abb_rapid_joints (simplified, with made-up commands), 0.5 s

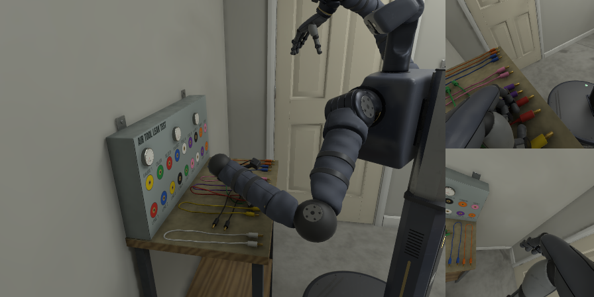R joints 148 19 -86 97 -69 98 -100, 373 1 1340, 0 0 -100, 100 0 0, 96, tips 15 -12 123, 21 106 124, 4 106 125, -13 107 122, -28 104 102. L joints -26 50 30 111 98 -96 -48, 284 377 862, -30 -17 -94, -50 87 0, 11, tips 17 -28 106, 18 -65 107, 6 -43 75, -10 -41 66, -21 -39 60. Torso joints 683. Base. Camera -278 963 1369, 73 -59 -35, -64 -77 -5
T_ROB_R: MoveAbsJ [147.6,18.7,-86.4,96.5,-69.3,97.6,-100.2], v10, fine, tool0;
T_ROB_R: g_MoveTo 96.0;
T_ROB_R: Set_thumb [14.9,-12.0,123.1];
T_ROB_R: Set_index [21.1,105.6,124.2];
T_ROB_R: Set_middle [3.9,106.3,125.3];
T_ROB_R: Set_ring [-12.6,106.7,121.6];
T_ROB_R: Set_little [-28.2,104.4,102.2];
T_ROB_L: MoveAbsJ [-25.5,49.8,30.5,111.3,97.5,-96.0,-48.4], v10, fine, tool0;
T_ROB_L: g_MoveTo 11.0;
T_ROB_L: Set_thumb [17.4,-28.3,106.1];
T_ROB_L: Set_index [17.6,-65.2,107.0];
T_ROB_L: Set_middle [6.1,-43.4,74.7];
T_ROB_L: Set_ring [-9.9,-40.5,66.2];
T_ROB_L: Set_little [-21.5,-39.1,59.6];
Set_torso [683.3];
Set_base [0.0,0.0,0.0];

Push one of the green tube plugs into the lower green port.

T_ROB_R: MoveAbsJ [147.6,18.6,-86.4,96.4,-69.3,97.6,-100.2], v10, fine, tool0;
T_ROB_L: MoveAbsJ [-25.6,49.8,30.2,111.3,97.2,-95.9,-48.5], v10, fine, tool0;
T_ROB_L: g_MoveTo 11.4;
T_ROB_L: Set_thumb [17.4,-28.3,107.1];
T_ROB_L: Set_index [17.2,-66.3,109.1];
T_ROB_L: Set_middle [6.0,-44.3,74.2];
T_ROB_L: Set_ring [-10.0,-40.9,66.2];
T_ROB_L: Set_little [-21.3,-39.1,60.2];
